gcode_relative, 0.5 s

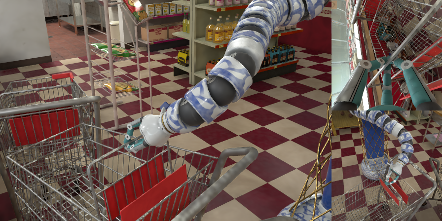R 963 -160 924, 40 -71 -58, -17 56 -81, 0, tips 0 -5 146, 5 3 147, -4 4 148. Camera 1312 602 1402, -48 -77 -42, -84 54 -2

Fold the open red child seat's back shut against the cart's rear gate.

G91 G1 X-24.7 Y78.9 Z-3.0 A1.5 B0.6 C0.2 S39.2
